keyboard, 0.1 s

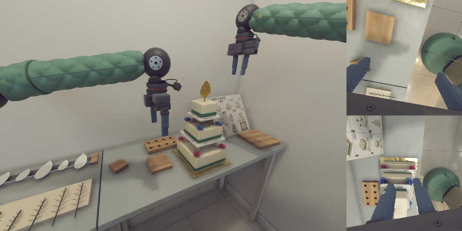R 302 20 628, 0 100 0, 64 0 -77, 30. L -52 196 426, 0 100 0, 42 0 -91, 110. Base. Head 4 20. Camera 467, 0 35 94, 100 0 0

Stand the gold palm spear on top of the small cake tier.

esc
